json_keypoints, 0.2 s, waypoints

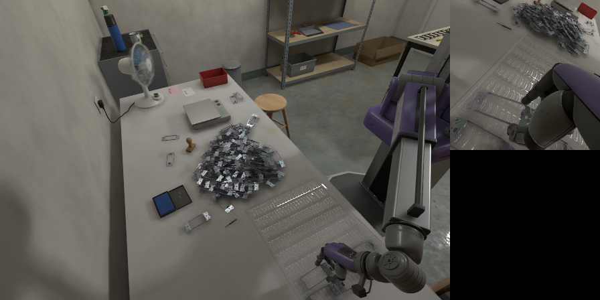R 674 448 59, 24 5 -97, 21 -98 0, 15, tips 16 22 122, 15 71 123, 7 34 78, -8 30 71, -17 31 63. Base. Camera 964 644 819, -12 -73 -68, -97 24 -9
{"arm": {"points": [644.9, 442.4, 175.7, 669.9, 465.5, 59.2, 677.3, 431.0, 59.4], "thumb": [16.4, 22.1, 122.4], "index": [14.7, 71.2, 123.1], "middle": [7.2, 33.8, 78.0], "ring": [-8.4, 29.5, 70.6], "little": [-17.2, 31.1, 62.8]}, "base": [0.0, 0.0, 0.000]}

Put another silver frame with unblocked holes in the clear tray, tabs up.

{"arm": {"points": [644.7, 441.2, 175.6, 671.3, 456.9, 59.2, 675.6, 437.3, 59.2], "thumb": [17.0, 29.1, 121.2], "index": [15.9, 64.4, 122.1], "middle": [7.1, 33.9, 78.0], "ring": [-8.7, 29.3, 68.4], "little": [-16.7, 31.2, 63.6]}, "base": [0.0, 0.1, 0.000]}
